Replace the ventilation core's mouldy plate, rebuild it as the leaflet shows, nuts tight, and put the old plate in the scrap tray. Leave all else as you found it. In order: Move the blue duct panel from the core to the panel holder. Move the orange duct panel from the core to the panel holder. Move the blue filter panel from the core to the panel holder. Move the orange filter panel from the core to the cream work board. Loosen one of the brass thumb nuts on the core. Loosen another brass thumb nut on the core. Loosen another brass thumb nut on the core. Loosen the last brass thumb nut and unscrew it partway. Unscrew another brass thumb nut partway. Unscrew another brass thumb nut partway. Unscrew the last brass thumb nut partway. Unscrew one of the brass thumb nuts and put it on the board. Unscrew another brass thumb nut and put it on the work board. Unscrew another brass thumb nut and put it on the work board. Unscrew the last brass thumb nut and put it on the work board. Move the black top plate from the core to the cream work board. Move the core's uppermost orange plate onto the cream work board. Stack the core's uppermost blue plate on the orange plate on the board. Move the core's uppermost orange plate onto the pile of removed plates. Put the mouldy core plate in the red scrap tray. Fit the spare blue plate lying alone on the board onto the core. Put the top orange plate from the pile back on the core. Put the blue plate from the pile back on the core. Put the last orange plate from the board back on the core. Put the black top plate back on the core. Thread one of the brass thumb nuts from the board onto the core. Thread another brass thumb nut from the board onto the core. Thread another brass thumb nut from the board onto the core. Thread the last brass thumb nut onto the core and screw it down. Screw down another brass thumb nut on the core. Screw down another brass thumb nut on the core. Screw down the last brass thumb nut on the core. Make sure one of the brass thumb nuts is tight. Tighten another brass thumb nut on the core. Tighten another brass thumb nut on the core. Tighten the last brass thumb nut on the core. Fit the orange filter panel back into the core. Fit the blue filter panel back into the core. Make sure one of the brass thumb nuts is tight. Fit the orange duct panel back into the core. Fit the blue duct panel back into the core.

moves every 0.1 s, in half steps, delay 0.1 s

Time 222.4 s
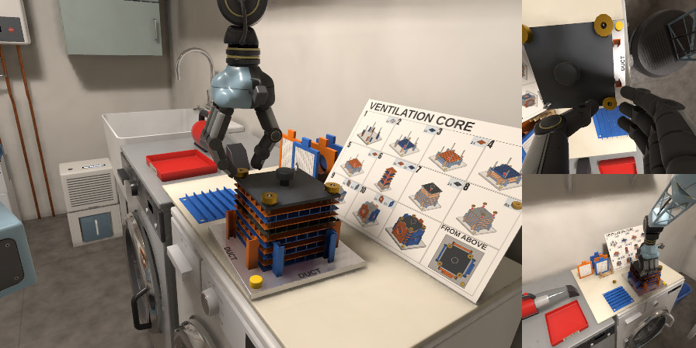C521 R498553404500600500404500471034t500470676i530527678m500528678r470527678e403417399

R504514498t500505500i500495500m500495500r500495500
R502510497t500505500i500495500m500495500r500495500
R501506498t500505500i500495500m500500499r500495500
R500506500500496500500t500501500i500501500m500499500r500499500
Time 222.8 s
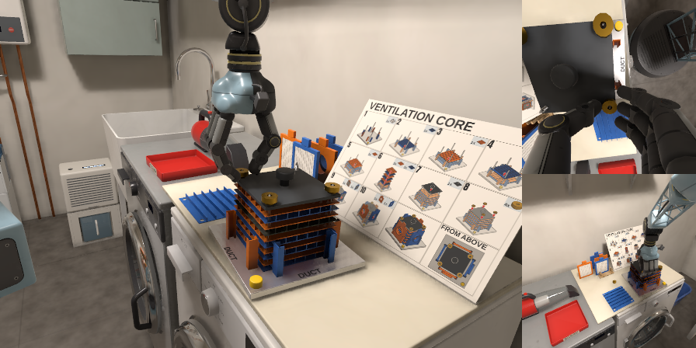C521 R498555404499600500404500472025t500476676i530521678m500524679r470522678e405418400

R500504500500480500500t500503499i500500499m500497499r500499500
R499502502500456500500t500507497i500498499m500493499r500498499
R500500500500428500500t500511496i500495499m500491498r500495498
R499498502501408498500t500511496i500495499r500496498
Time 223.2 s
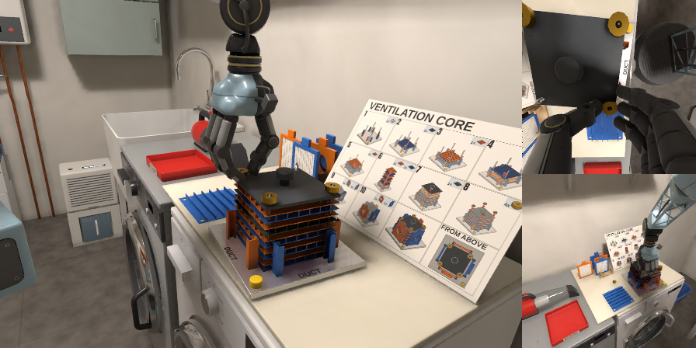C521 R498556404499600500413499451023t500478675i530519677m500524678r470519678e407417398

R497498501501400498500t500511496i500496499m500491498r500496499
R497500501500398500500t500511496m500490497
R497500501500400500500
R496498500502400501500i500499500m500490497
